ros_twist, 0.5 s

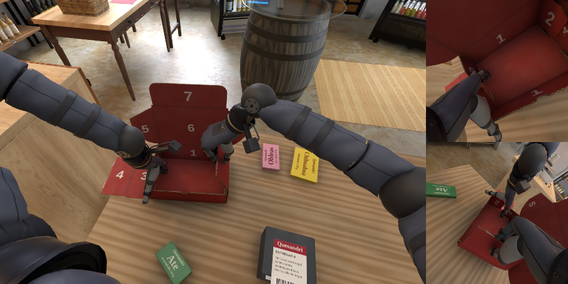R 447 128 934, 4 -12 -99, -27 95 -12, 0, tips 15 31 124, 21 46 124, 4 47 124, -13 47 122, -28 50 110. L 347 285 839, -44 -22 -87, -82 -29 49, 96, tips -8 12 118, 21 -130 106, 5 -129 104, -14 -132 103, -31 -125 84. Base. Head 20 50. Camera 119 25 1422, 61 22 -76, 34 -94 0

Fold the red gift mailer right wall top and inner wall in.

right_twist: {linear: {x: 0.046, y: -0.137, z: 0.031}, angular: {x: 0.57, y: 0.16, z: 0.01}}
right_gripper: {position: 0.024}
right_thumb: {thumb_x: 0.000, thumb_y: -0.032, thumb_z: 0.002}
right_index: {index_x: 0.000, index_y: 0.041, index_z: 0.003}
right_middle: {middle_x: 0.001, middle_y: 0.034, middle_z: 0.000}
right_ring: {ring_x: -0.003, ring_y: 0.047, ring_z: 0.002}
right_little: {little_x: 0.000, little_y: 0.045, little_z: 0.001}
left_twist: {linear: {x: 0.000, y: 0.000, z: 0.000}, angular: {x: 0.00, y: 0.00, z: 0.00}}
left_gripper: {position: 0.096}
left_thumb: {thumb_x: -0.003, thumb_y: 0.003, thumb_z: 0.000}
left_index: {index_x: 0.000, index_y: 0.000, index_z: 0.000}
left_middle: {middle_x: 0.000, middle_y: 0.000, middle_z: 0.000}
left_ring: {ring_x: 0.000, ring_y: 0.000, ring_z: 0.000}
left_little: {little_x: 0.000, little_y: 0.000, little_z: 0.000}
cmd_vel: {linear: {x: 0.000, y: 0.000}, angular: {z: 0.000}}
head: {pan: 0.00, tilt: 0.00}
